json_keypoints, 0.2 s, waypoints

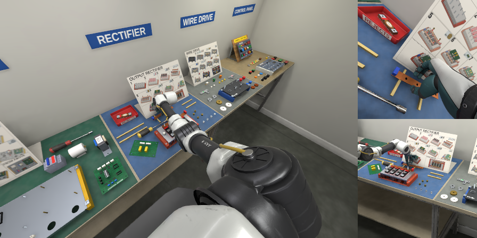R 647 -375 34, 4 0 -100, 100 2 4, 27, tips 15 26 124, 24 68 125, 7 67 125, -10 40 66, -22 39 59. Base. Head -40 48. Camera 53 -55 699, 51 -43 -74, -64 -77 0
{"arm": {"points": [642.2, -374.9, 153.5, 623.4, -375.7, 32.7, 670.0, -374.8, 34.5], "thumb": [15.1, 26.0, 124.5], "index": [24.1, 67.8, 125.5], "middle": [6.7, 67.5, 125.0], "ring": [-10.1, 40.4, 66.2], "little": [-21.6, 39.4, 59.4]}, "base": [0.0, 0.0, 0.000], "head": [-0.696, 0.835]}

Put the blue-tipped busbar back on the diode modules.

{"arm": {"points": [642.1, -374.9, 150.3, 623.0, -375.9, 29.5, 670.0, -374.1, 31.2], "thumb": [15.1, 25.6, 124.5], "ring": [-10.1, 40.7, 65.4], "little": [-21.7, 39.5, 58.9]}}
